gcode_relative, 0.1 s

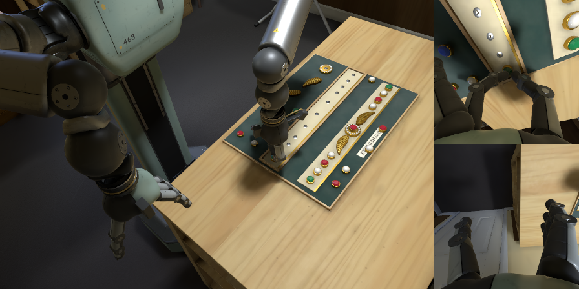R 510 -328 263, 0 0 -100, 0 100 0, 126, tips 0 -75 145, 23 74 147, 0 74 147, -23 74 147. L 493 62 45, 0 1 -100, 87 -49 0, 3, tips 0 17 144, 23 -102 129, 0 -4 143, -23 -102 129. Base. Camera 849 -377 822, -51 36 -78, 71 69 -15

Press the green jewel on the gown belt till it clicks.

T1 G91 G1 X-0.4 Y0.1 Z0.2
T2 G91 G1 X-0.5 Y0.4 Z-6.7 A0.0 B0.0 C0.0 S7.3
T2 M100 (thumb) 0.0 -1.1 -0.2
